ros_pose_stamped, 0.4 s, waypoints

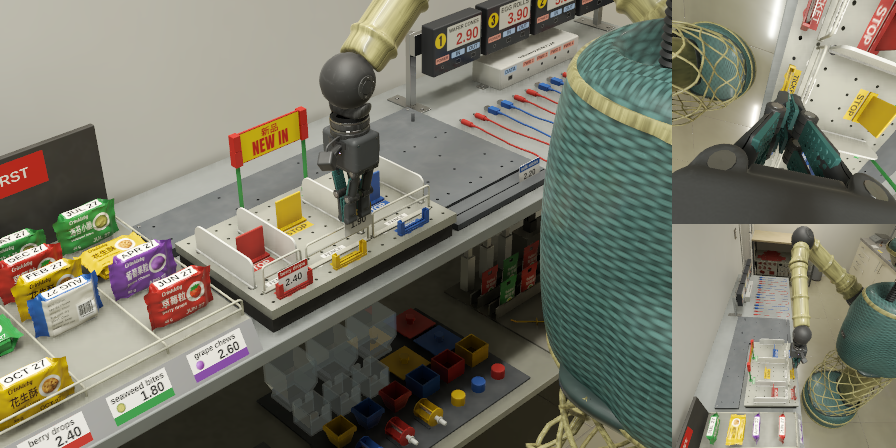R 505 154 97, 0 -1 -100, 100 -4 0, 1. Camera -571 1155 975, 64 -57 -52, -68 -73 -4
pose: {position: {x: 0.5048, y: 0.1544, z: 0.0971}, orientation: {x: 0.721, y: 0.693, z: -0.005, w: 0.002}}
gripper: {position: 0.0005}

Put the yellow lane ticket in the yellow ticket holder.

pose: {position: {x: 0.5042, y: 0.1762, z: 0.0782}, orientation: {x: 0.720, y: 0.693, z: -0.001, w: -0.001}}
gripper: {position: 0.0000}
